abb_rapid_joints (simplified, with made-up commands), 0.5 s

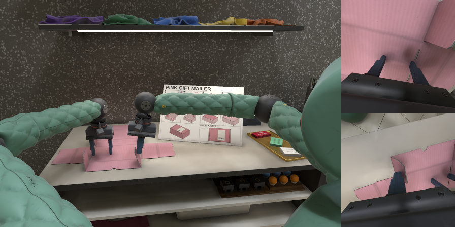R joints 97 22 -89 94 -84 84 -90, 790 82 58, 4 16 -99, 30 94 16, 0. L joints 104 35 -106 79 102 -84 23, 927 215 15, 1 0 -100, 32 95 0, 65. Torso joints 464. Base. Camera -30 325 505, 86 -41 -32, -43 -90 0
T_ROB_R: MoveAbsJ [96.7,22.2,-88.6,93.7,-83.5,84.1,-90.4], v10, fine, tool0;
T_ROB_R: g_MoveTo 0.0;
T_ROB_L: MoveAbsJ [103.8,34.8,-106.2,79.1,102.1,-83.5,23.5], v10, fine, tool0;
T_ROB_L: g_MoveTo 65.0;
Set_torso [463.6];
Set_base [0.0,0.0,0.0];

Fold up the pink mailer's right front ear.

T_ROB_R: MoveAbsJ [96.8,15.2,-92.2,86.8,-83.8,89.4,-90.8], v100, fine, tool0;
T_ROB_L: MoveAbsJ [103.2,34.7,-106.6,79.4,101.7,-82.9,23.5], v20, fine, tool0;
T_ROB_L: g_MoveTo 65.2;
Set_torso [462.6];
Set_base [0.0,-0.1,0.0];
